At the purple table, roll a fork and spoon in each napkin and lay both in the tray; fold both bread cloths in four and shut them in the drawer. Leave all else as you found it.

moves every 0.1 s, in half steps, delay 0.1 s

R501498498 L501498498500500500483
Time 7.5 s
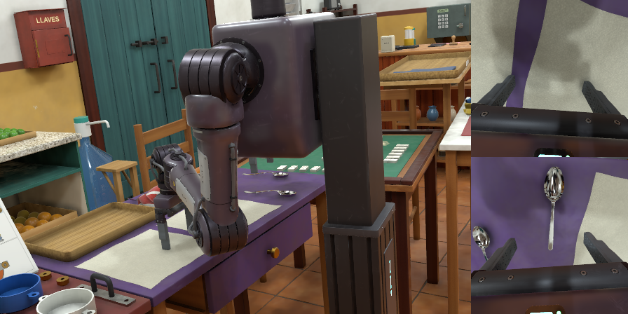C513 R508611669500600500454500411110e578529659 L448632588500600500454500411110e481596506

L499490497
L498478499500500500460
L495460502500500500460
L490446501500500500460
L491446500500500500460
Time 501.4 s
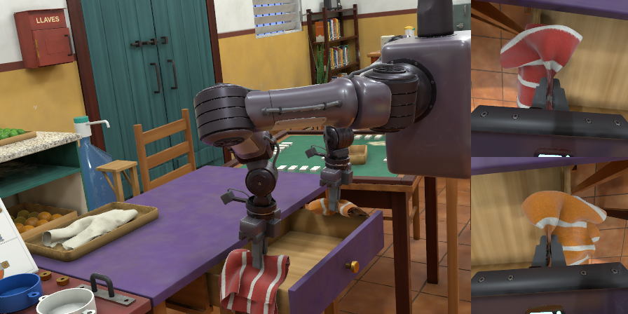C513 R554638632489599508557500582005e617535664 L498638551488599508556500583008e490536481

L508502507e499500508
R501498498
hold
hold
hold
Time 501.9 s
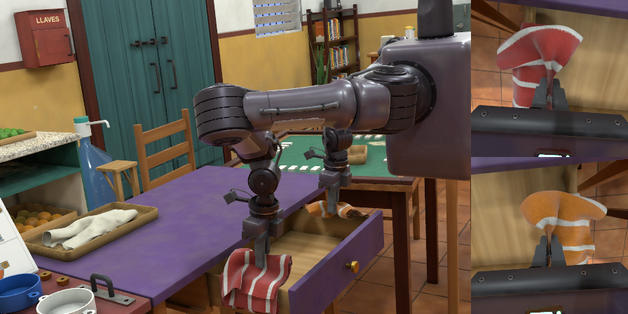C513 R554639631488599508557500582005e615536663 L499639552488599508556500583008e490536483

hold
hold
hold
hold
hold
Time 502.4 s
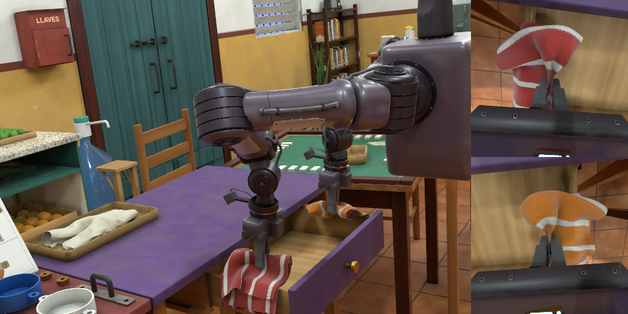C513 R554639631489599508557500582005e615536663 L499639552489599508556500583008e490536483

hold
hold
hold
hold
hold
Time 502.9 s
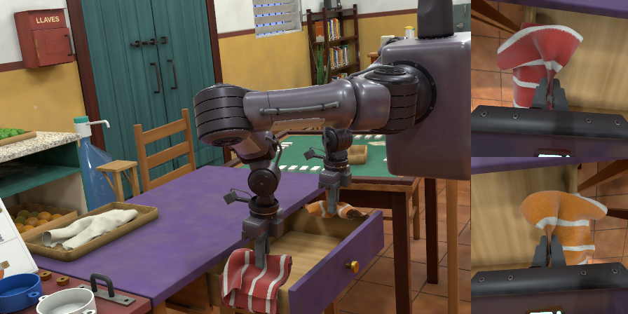C513 R554639631489599508557500582005e615536663 L499639552489599508556500583008e490536483

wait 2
R498502495 L503504503
R496506492 L506510506
R493512489 L510516514
R488516485 L512520519
R487520483e465506492 L514524520
R487520483 L513524522
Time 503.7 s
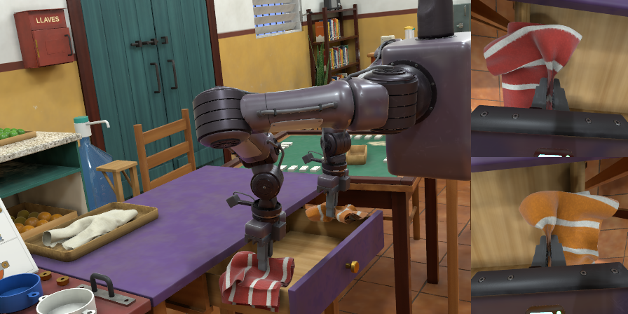C513 R552642628489599508557500582005e611537662 L501643555489599508556500583008e489538488

R487520483 L515524522
R490520481 L515524522
R489518483 L517522525
R489516483 L517520525
R489516483 L518520526
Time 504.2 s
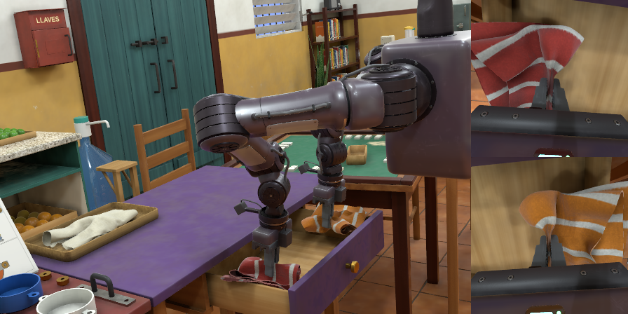C513 R547648623489599508557500582005e602541660 L505650562489599507556500583008e488543500

R489514483 L518518528
R491514484 L518514526
R491512484 L520512528
R489510483 L520510526502502501500
R490510486 L518506526
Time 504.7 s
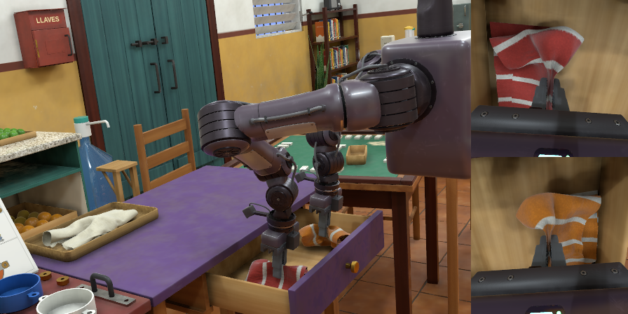C513 R544652619489599508557500582005e598544658 L509655569489599508556500583008e489547508

R493506489 L514504520
R494502492 L512504513
R498500495
hold
hold
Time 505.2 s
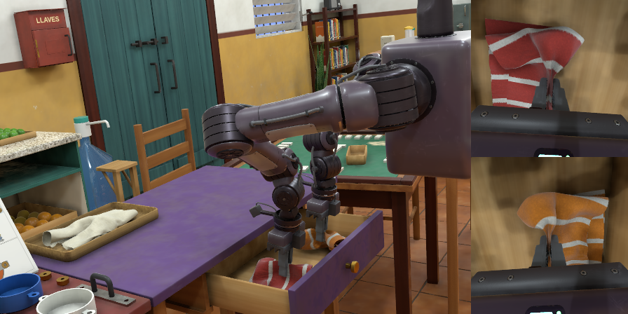C513 R542654617489599508557500582005e595545656 L513657574488599508556500583008e490549513

hold
hold
L500498500
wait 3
L501504503
L503512503
L503514503498498499500
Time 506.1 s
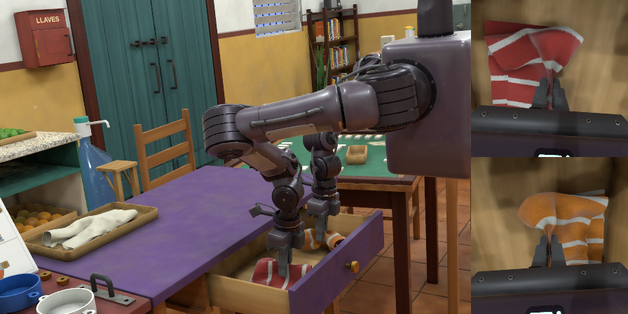C513 R542654617489599508557500582005e595545656 L513657575488599508556500583008e490549513

L503512503
L504506501
hold
hold
hold
L505500504500500500522
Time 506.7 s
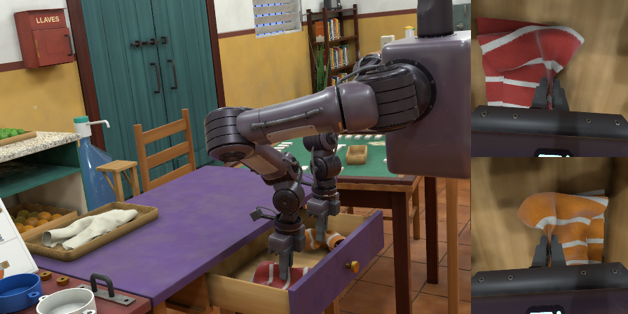C513 R542654617489599508557500582005e595545656 L513660575489599507556500583008e491551515

L507500509500500500540
L510498512500500500540
L512498513500500500540
L510498512502500501540
L507498509502500501540
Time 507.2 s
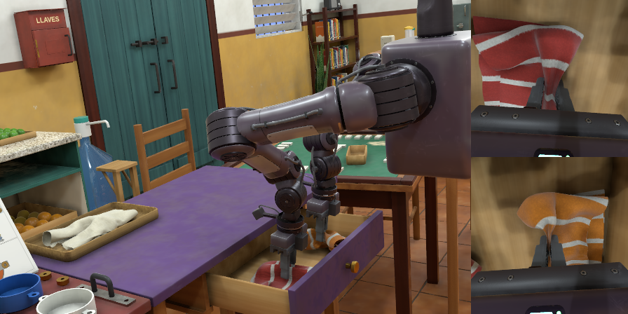C513 R542654617489599508557500582005e595545656 L515660578489599507556500583025e491552518

L507498505500500500540
L504500501500500500534
hold
hold
L501490498
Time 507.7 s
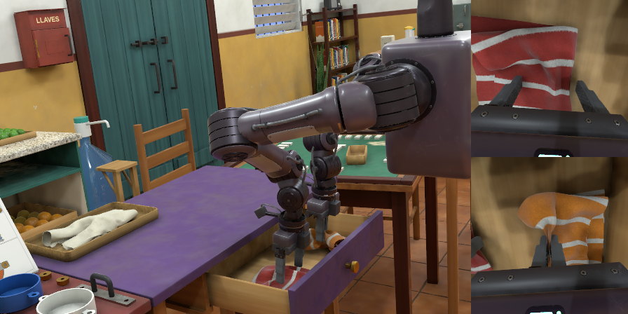C513 R542654617489599508557500582005e595545656 L516660579489599508556500583088e492552519

L501480498e497484501
L499468496500502500500
L498460493
L495456490500500500497
L492456487500500500495
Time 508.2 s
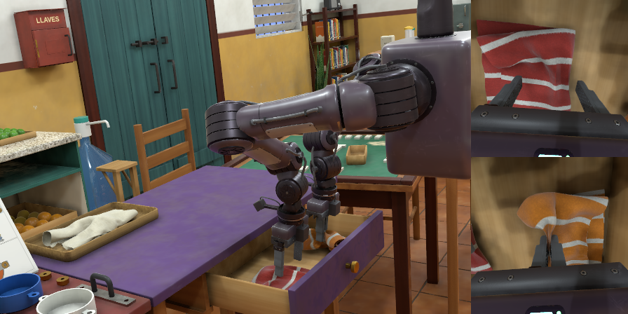C513 R542654617489599508557500582005e595545656 L516653579489599508556500583088e491548518

L491454484
L490456481
L489458483
L491462484498500499497
L494470487
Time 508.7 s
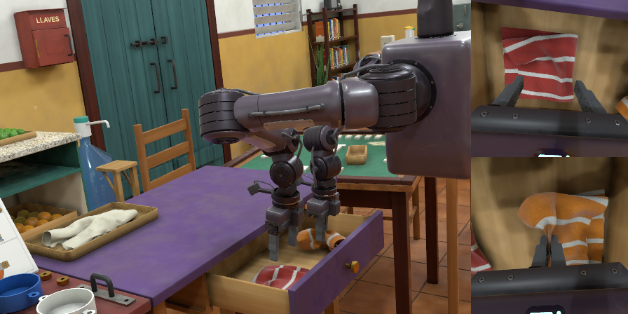C513 R542654617489599508557500582005e595545656 L513641575489599508556500583083e489541511

L494478492
hold
L501496498
hold
hold
R498502495
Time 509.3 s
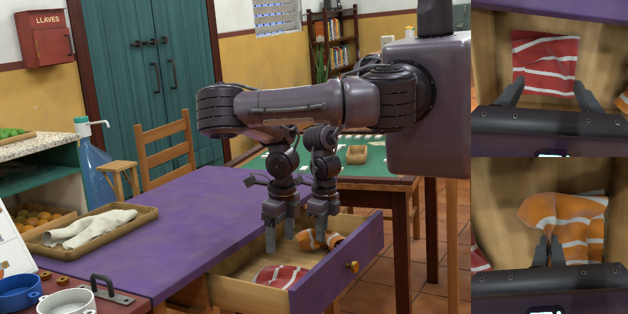C513 R542654617489599508557500582005e595545656 L511637573489599507556500583080e488538508

R493504489
R489506483
R486508480
R487514483
R490518486
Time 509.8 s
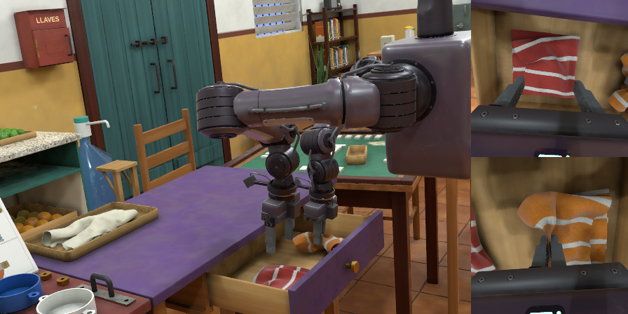C513 R539656613489599508557500582005e590548653 L511637573489599507556500583080e488538508

R493516491
R498512495
R499506497
hold
hold
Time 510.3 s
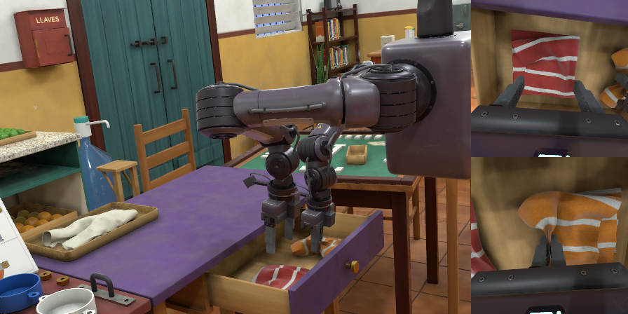C513 R538660612489599508557500582005e588550651 L511637573489599507556500583080e488538508

R503498499
R503498499500500500525
R498498495
R493498489500500500540
R494500487500500500540
R494500487500500500540
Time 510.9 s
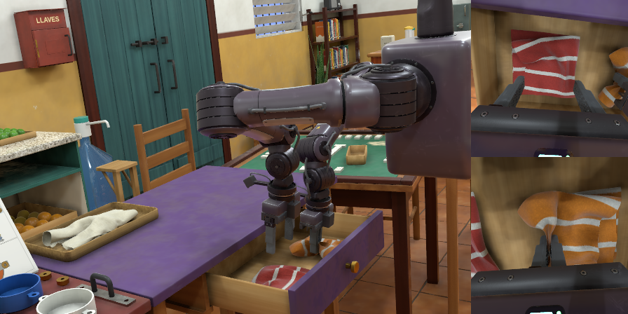C513 R537660610489599508557500582007e587550651 L511637573489599507556500583080e488538508

R493498489500500500540
R495498490500500500540
R498498493500500500540
R501498498500500500530
hold
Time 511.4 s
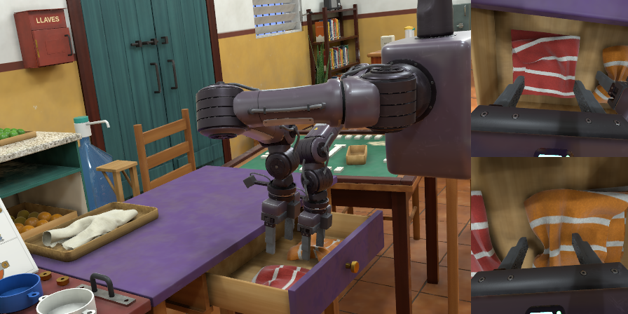C513 R535660608489599508557500582079e585551649 L511637573489599507556500583080e488538508

hold
hold
hold
R502492501
R502482501
R502470501e504478508
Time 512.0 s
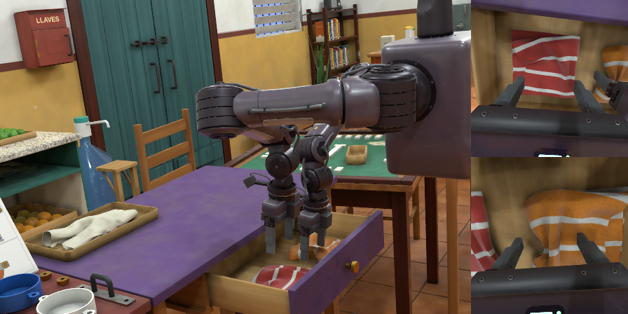C513 R535658608489599508557500582087e585551649 L511637573489599507556500583080e488538508

R505460504e506472508
R509458510e512474513
R510458514500500500497e517472517
R510458519
R512456519
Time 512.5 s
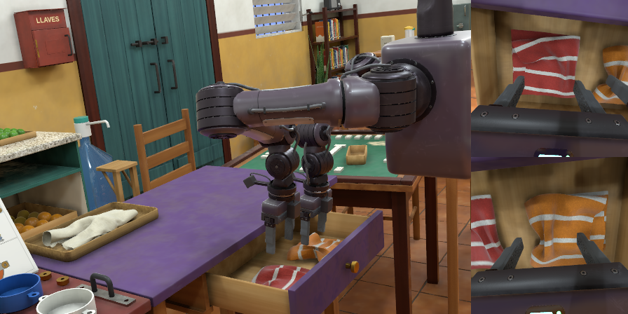C513 R536648611489599508557500582087e588544652 L511636573489599507556500583080e488538508

R514458520
R514458520500500500496
R512460519
R511464517
R509472512
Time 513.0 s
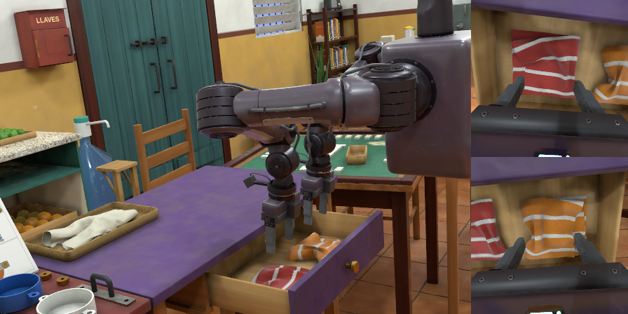C513 R540636617488599508557500582080e596537657 L511637573489599507556500583080e488538508

R506480508
R505490504
R502496501
hold
hold
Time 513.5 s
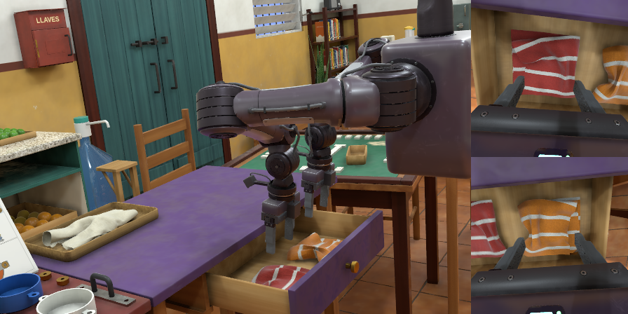C513 R541633618489599508557500582080e599534658 L511637573489599507556500583080e488538508

R502506494500500500493 L502506494501500503492
R501512490497502501479 L500512489503500503474
R500522483495502502500 L498520482504502506500
R499528478493500502465 L496528475506502506460
R498532476491500501500 L496534471506502506460
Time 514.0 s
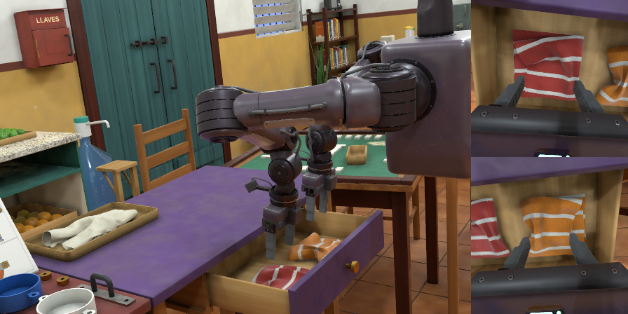C513 R540638615488599504558504581049e598538658 L511641569485598511557500582080e488541504

R498534476491502501479 L496534471506502508460
R500534477493502502500 L497534473506502508500e500512481
R499536478493500502496 L496534475506502508460
R500538483 L495536479504502506460
R502540488497500501500 L496538482501500503463
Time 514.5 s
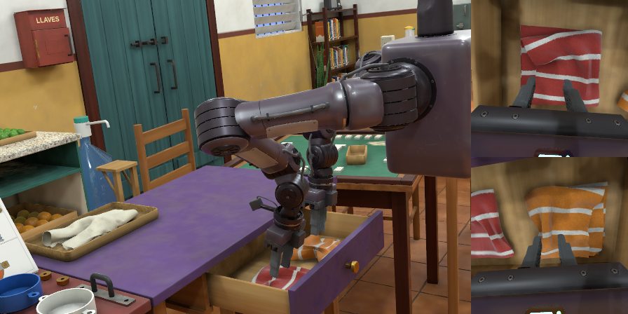C513 R540647610487599498559509580025e596543657 L509650563479597515559500581037e488544499

R501540492 L496534488
R502540494e488518492 L497532490
R503532497 L499524491
R501518496 L500516494
R503508497 L501508496
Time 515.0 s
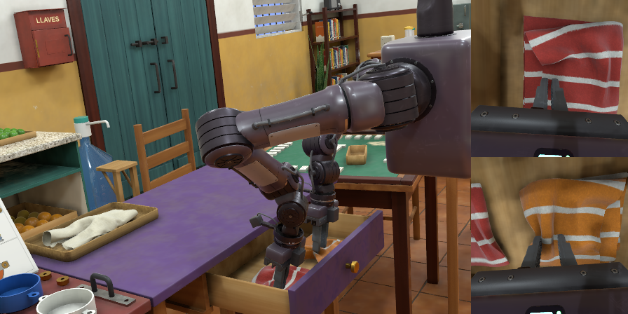C513 R540657608487599497559510580025e594549655 L508659560479596516559500581005e489549497

R503502499
L500498500
hold
hold
R503500499 L499500502
R503504499 L496502505
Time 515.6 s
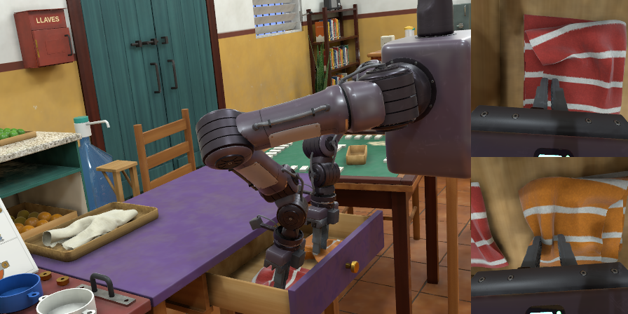C513 R540658608487599497559510580025e594550655 L508660560479596516559500581005e489549496

R502506501 L490502509500502500500
R502508501498500499497 L485502512
R500506500498500499496 L483502513
R500504500500500500508 L480500514501500503500
R503504499 L480498514503500503500
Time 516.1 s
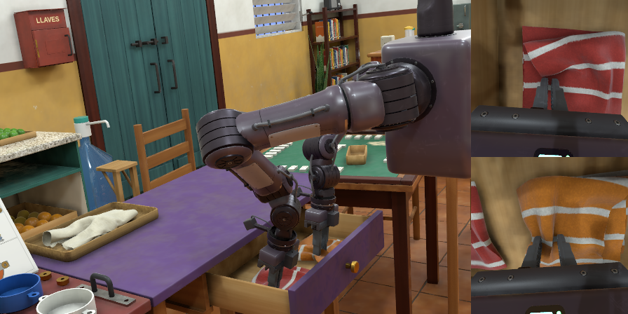C513 R540660608487599496559511580021e594551655 L504661563479596516559500581005e489549498

R503502499500500500503 L481498512503500503500
R502502501 L481498512501500503497
L480498514501500503500
R502504501 L479498516503500503500
L480498514503500503505
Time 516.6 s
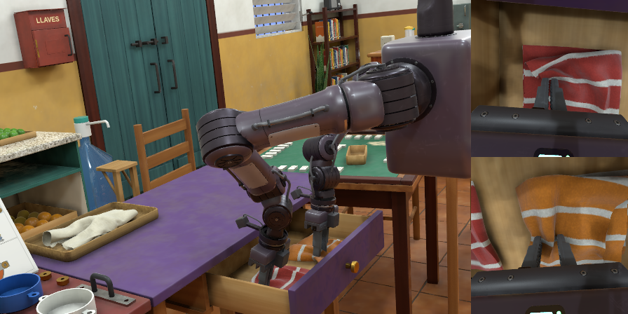C513 R540661608487599496559511580025e594552654 L497661567476595518559500581000e489549499

R503502499 L481498512501500503507
R503502499 L483498511501500503500
R503502499 L488498509501500503500
R503502499 L494498506501500503500e500498511
L497498503e499494510
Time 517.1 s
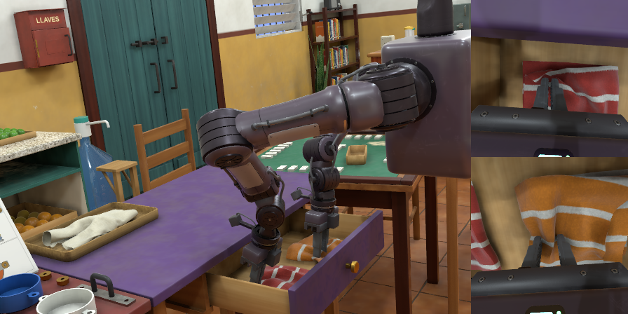C513 R540661608487599496559511580025e594552654 L493661570474595519559500581004e489549500

Le500498506
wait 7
R500502500
hold
R502500501
R501500498502500501506
R499500496
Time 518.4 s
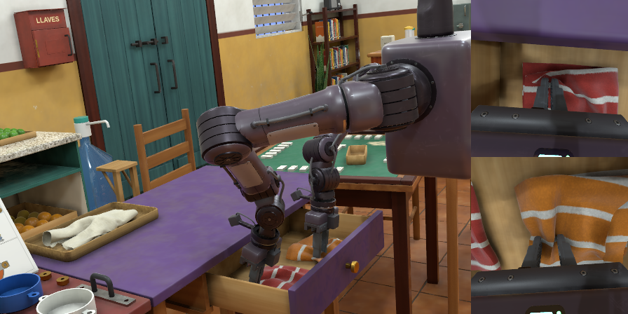C513 R540662608487599496559511580025e594552654 L493661570474594519559500581004e488548501

R498500493500500500513
R496500492
R496500492500500500518
R496498494
R496498494500500500507
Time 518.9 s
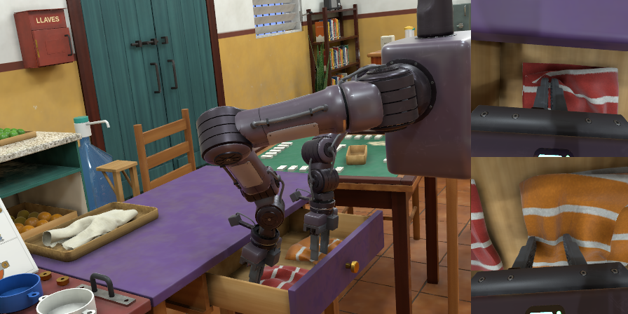C513 R539662606487599497559510580045e592553653 L493661570474594519559500581004e488548501

R496498492
R498498493500500500507
R498498493
R498500493500500500507
R496500492
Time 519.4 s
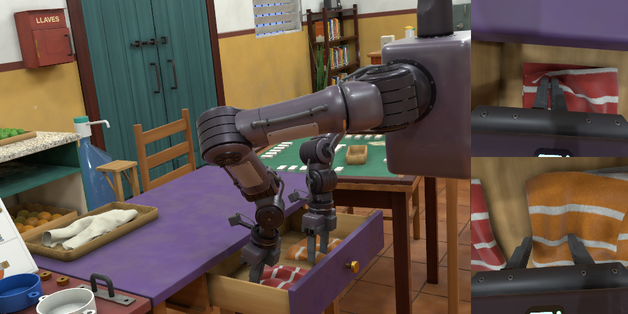C513 R537662604487599496559510580065e590553652 L493661570474594519559500581004e488548501

R496498494499500502507
R498498495
R498500495500500500507
R496500492
hold
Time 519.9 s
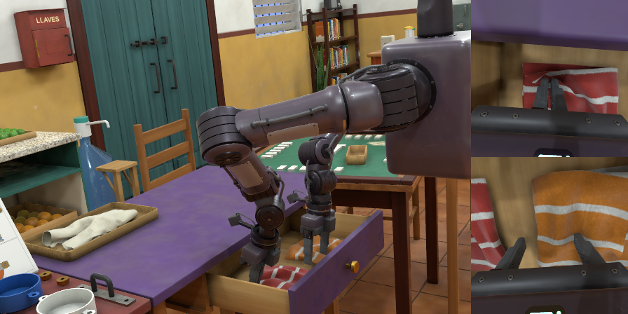C513 R536662603487599496559511580079e589554651 L493661570474594519559500581004e488548501

hold
hold
R503494499 L501496498
R502488501 L499492496501500503500
R501480503501500503500 L497490497502500505500
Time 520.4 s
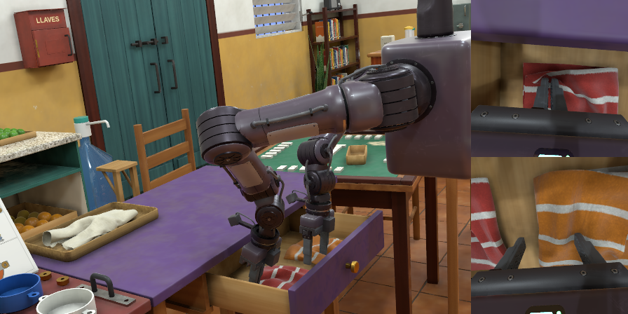C513 R536661602487599496559511580079e588554651 L492660570473594520559500581004e488548501

R501474503 L492490497504498506500
R503470503 L485492501506498508500
R504470506 L479496505507500509500
R502470507 L475498510507500509500
R502472507500500500497 L477496511506500508500
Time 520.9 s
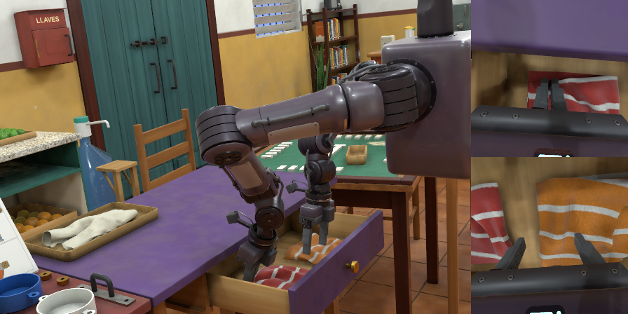C513 R536654603486599497559511580079e590550653 L488659571467591524559500581004e488548498

R503472510504500499500 L485492507
R505472515507500498494 L495486502
R507472515509498499500 L503482499
R507472515509498499497 L508480496499500497500
R505474515510500497500 L508480496497500497500
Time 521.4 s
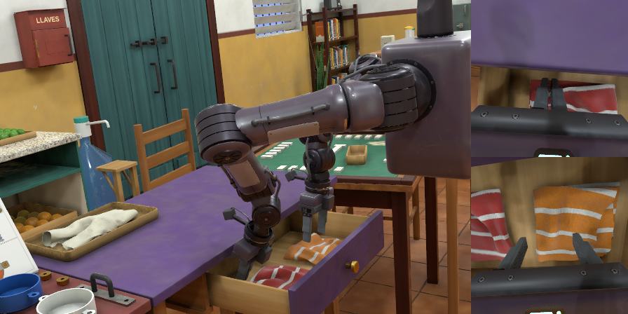C513 R537646607487599502558506581070e591545654 L486656572465590526559500581004e488547497

R505474517510500497497 L510480497497500497500
R507476517507498498500 L515482495496500494500
R508476520504500501500 L520480492494500492500
R508476518502500501500 L523480489494500492500
R507476517500500500495e513480507 L526482488494500492500
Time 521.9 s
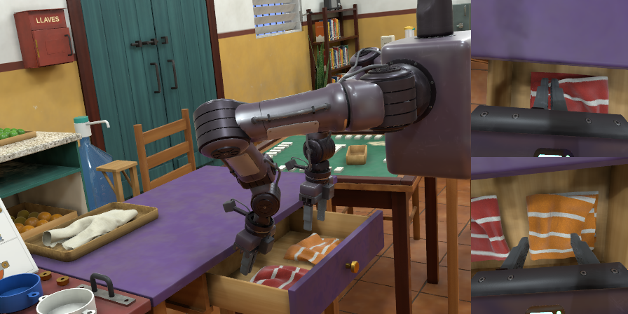C513 R538639612488599508558500582067e592540655 L489650570470593522559500581004e488544496

R507478517 L525482490493500491500
R507478517 L525480490493500491500
R507478517 L523482489494500492500
R507480515500500500497 L523484489494500492500
R506484513 L518486492496500494500
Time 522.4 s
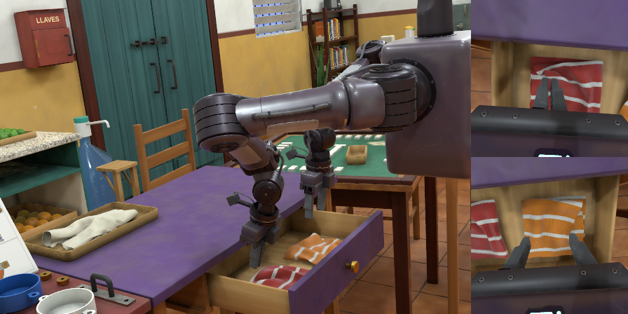C513 R540633617488599508558500582059e597536657 L495646567478596516559500581004e488541495

R504490508 L511490493497500497500
R503494503
L503498499
hold
hold
hold
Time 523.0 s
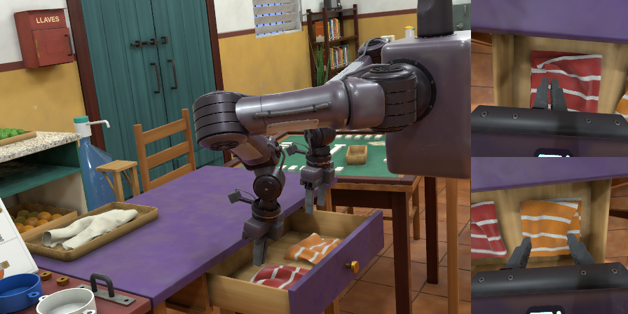C513 R540631618488599508558500582059e599534658 L497644566480597515559500581004e488540495

R507492505 L511490498498500499500
R515482512 L523480495497500497500
R523468519 L536468494498500495500e500482506
R530458523 L546460491496500494500e500476511
R534458525 L555458490496500494500
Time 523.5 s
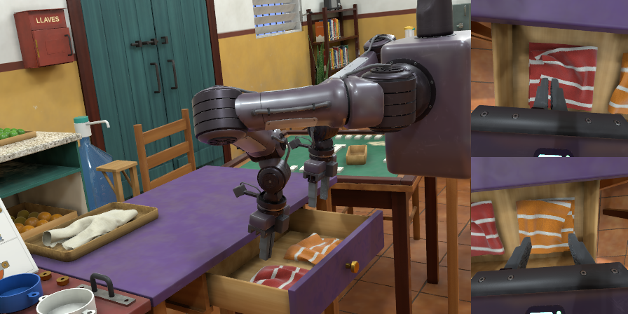C513 R544626622488599508558500582059e603532660 L503639565483598513559500581004e488538496

R534462525503500499500e538468507 L559464489496500494500
R531468522e533460503 L563478489496500494500
R529474519502500501500e538476505 L568488488
R530480517501500503500e540492506 L572494488497500497500
R533482516503500503500 L574496488497500497500
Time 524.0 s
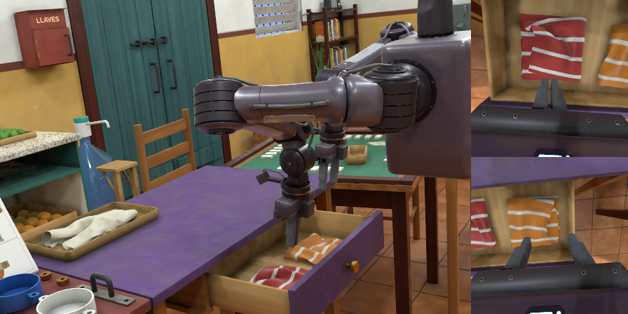C513 R553617628487599509558500582059e618525662 L522632561488599509559500581004e488535503

R531482515503502503500 L574496488497500497500e504498548
R530482517501502503500 L572496488497500497500e509484558
R530482517501500503500 L572496488497500497500e511482563
R531480515503500503500 L572498488499500497500e514496562
R528482516 L565506489499500497500e520500564
